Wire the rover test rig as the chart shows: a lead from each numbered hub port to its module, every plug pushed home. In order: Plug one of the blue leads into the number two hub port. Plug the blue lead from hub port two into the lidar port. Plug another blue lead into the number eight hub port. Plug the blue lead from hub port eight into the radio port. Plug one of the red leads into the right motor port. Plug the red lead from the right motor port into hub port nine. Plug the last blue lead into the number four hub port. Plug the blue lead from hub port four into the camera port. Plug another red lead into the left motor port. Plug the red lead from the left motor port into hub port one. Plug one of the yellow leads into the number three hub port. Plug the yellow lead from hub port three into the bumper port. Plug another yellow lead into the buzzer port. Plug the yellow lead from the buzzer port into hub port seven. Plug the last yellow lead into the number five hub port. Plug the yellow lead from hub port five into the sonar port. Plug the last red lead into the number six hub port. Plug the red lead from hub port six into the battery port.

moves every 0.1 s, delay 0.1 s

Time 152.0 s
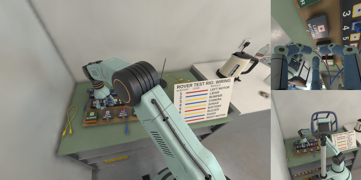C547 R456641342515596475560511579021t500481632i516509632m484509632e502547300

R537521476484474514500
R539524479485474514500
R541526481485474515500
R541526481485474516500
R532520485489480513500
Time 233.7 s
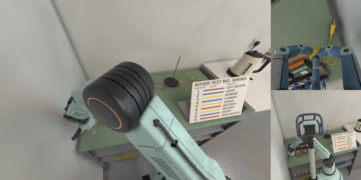C547 R431657317489598519442478578012t500484631i510507631m488507632e495536278

R512488495492532503500
R513488496492532502500
R514489497492532502500
R514491497492532502500i499494497m503493496
R515493497491532502500
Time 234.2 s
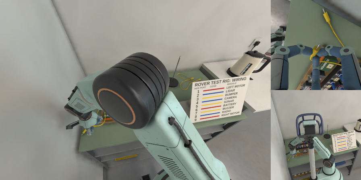C547 R437650314492599509501491600012t500484631i510507631m488507632e501531278

R515496498491532502500
R515499497492532501500
R515501497492532501500t500505496i500495498m502494497
R515503497491532501500t500506496i499494498
R515504498491532501500m502493497
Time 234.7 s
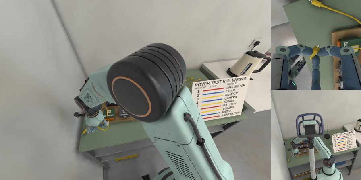C547 R446648313491600497559508580012t500484631i510506631m488507632e506528280

R515505497491531500500
R515506497491531500500
R516507498491532500500
R517508498492532500500
R517509498492532499500
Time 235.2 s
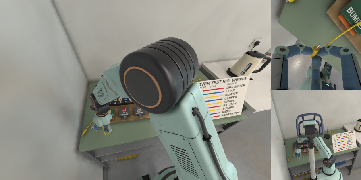C547 R454651311485598487594518529012t500483631i510506631m488506632e511527283

R516510498492531499500
R516510498492532499500
R515510497491532499500
R513509496491532499500
R511509497492532499500
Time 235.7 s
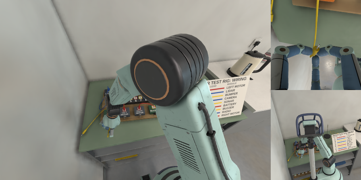C547 R464657310476596483590515459012t500483631i510506631m488506632e516526286

R510508497492531498500
R510507498491531498500
R510507498491532499500
R510508498491532498500
R510508499491532498500
